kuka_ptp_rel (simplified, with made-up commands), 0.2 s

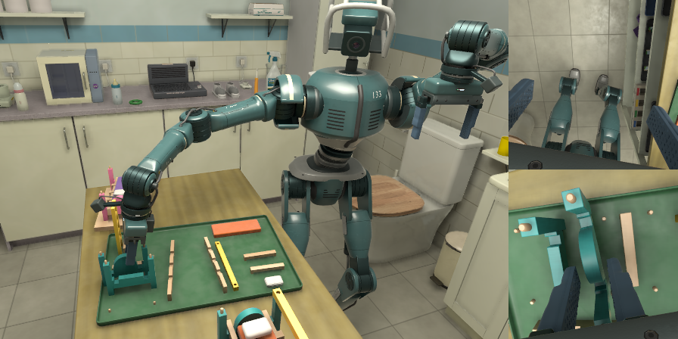R joints 75 68 -79 49 -103 77 -122, 468 -668 82, 5 -20 -98, -97 -24 0, 28. L joints 134 12 -112 68 -46 98 -130, 477 62 406, 0 0 -100, 0 -100 0, 110. Torso joints 415. Base. Camera 1202 -458 691, -88 11 -45, 11 99 4

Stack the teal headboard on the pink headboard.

R: PTP_REL {A1 -1.46, A2 -0.52, A3 -0.14, A4 -0.82, A5 0.53, A6 -1.56, A7 -0.10}
R: GRIP(22.6)
